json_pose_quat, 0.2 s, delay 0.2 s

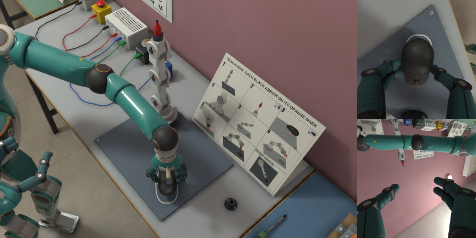R 392 -106 430, 1 100 3, -100 1 7, 72, tips 0 -45 145, 12 44 146, -12 44 147. L 640 111 58, 0 1 -100, -92 -38 0, 53, tips 0 36 145, 12 -36 147, -12 -33 146. Base. Camera 844 -418 1123, -18 58 -79, 95 31 0
{"right": {"position": [0.392, -0.106, 0.430], "rotation": [0.493, -0.473, 0.513, 0.520], "gripper": 0.072, "thumb": [0.000, -0.045, 0.145], "index": [0.012, 0.044, 0.146], "middle": [-0.012, 0.044, 0.147]}, "left": {"position": [0.640, 0.111, 0.058], "rotation": [0.002, -0.831, 0.556, 0.002], "gripper": 0.053, "thumb": [0.000, 0.036, 0.145], "index": [0.012, -0.036, 0.147], "middle": [-0.012, -0.033, 0.146]}, "base": [0.000, 0.000, 0.000]}

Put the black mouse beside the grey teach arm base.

{"right": {"middle": [-0.012, 0.043, 0.146]}, "left": {"position": [0.639, 0.111, 0.053], "rotation": [0.001, -0.831, 0.557, 0.003], "gripper": 0.039, "thumb": [0.000, 0.022, 0.142], "index": [0.012, -0.023, 0.145], "middle": [-0.012, -0.024, 0.144]}}
